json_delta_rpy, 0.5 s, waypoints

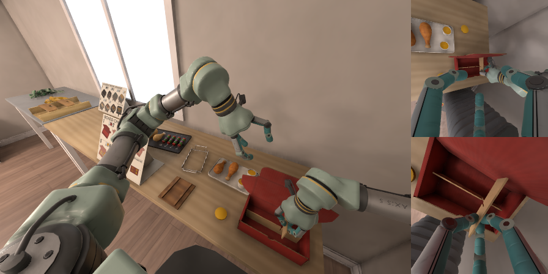R 445 -86 129, 9 1 -100, -2 -100 -1, 0, tips 0 -10 146, 6 5 146, -6 4 146. L 467 93 390, 29 -50 -82, 41 -71 57, 64, tips 0 53 147, 29 -17 147, -29 -17 147. Base. Head 30 35. Camera 104 46 663, 71 41 -58, 50 -87 0

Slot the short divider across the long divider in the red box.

{"right": {"position": {"x": 0.6, "y": -0.7, "z": -24.9}, "rotation": {"roll": -0.4, "pitch": -0.4, "yaw": -0.5}, "thumb": {"thumb_x": 0.0, "thumb_y": 10.9, "thumb_z": -5.5}, "index": {"index_x": -12.1, "index_y": -7.9, "index_z": -7.8}, "middle": {"middle_x": 12.4, "middle_y": -8.4, "middle_z": -8.5}}, "left": {"position": {"x": -0.2, "y": -0.8, "z": 0.2}, "index": {"index_x": 0.4, "index_y": -0.3, "index_z": -0.1}, "middle": {"middle_x": 0.3, "middle_y": 0.7, "middle_z": -0.1}}, "base": {"forward": 0.0, "left": -0.1, "turn_left": 0.0}, "head": {"pan": -0.1, "tilt": 0.0}}
